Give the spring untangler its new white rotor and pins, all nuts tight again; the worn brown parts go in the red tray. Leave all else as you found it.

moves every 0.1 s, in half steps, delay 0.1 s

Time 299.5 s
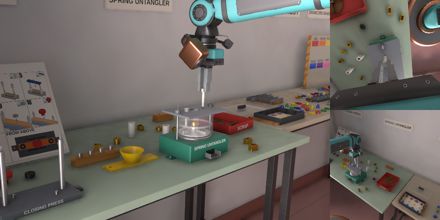C514 R531558539500600500566500425013

R500514498
R502514499
R502514499
R502514499
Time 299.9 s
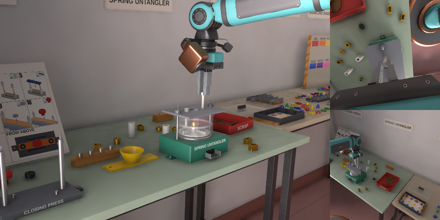C514 R531561539500600500566500425013

R502514499
R500514500
R500514500
R500514500
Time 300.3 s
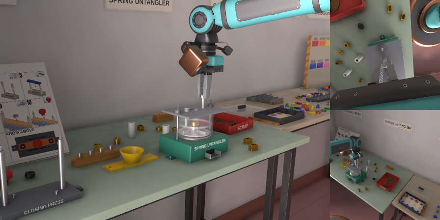C514 R531563539500600500566500425013

R502516499
R502516499
R502514499
R502514499
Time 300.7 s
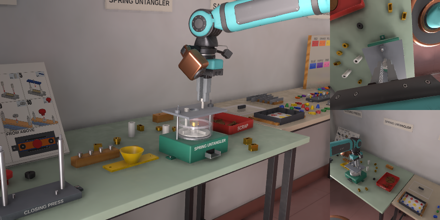C514 R531566539500600500566500425013

R502514499
R502514499
R500514498
R500514498
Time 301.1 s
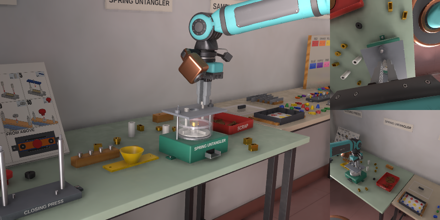C514 R531568539500600500566500425013

R500514498
R502512500
hold
hold
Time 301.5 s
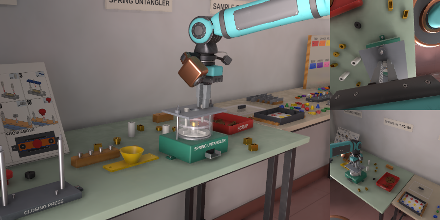C514 R531570539500600500566500425013

hold
R500500498500500500511
hold
hold
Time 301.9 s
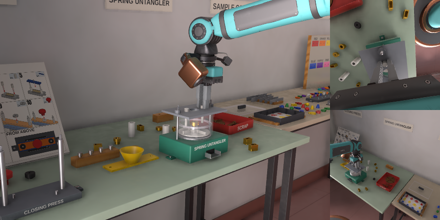C514 R531571539500600500566500425023

hold
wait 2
R502478499
R499456498500502500500
R481440485500514500500
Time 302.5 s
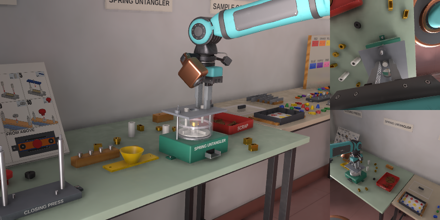C514 R531570539500600500566500425024

R456438470500528500500
R420452448500550500500
R392470431500570500540
R371488417500590500540
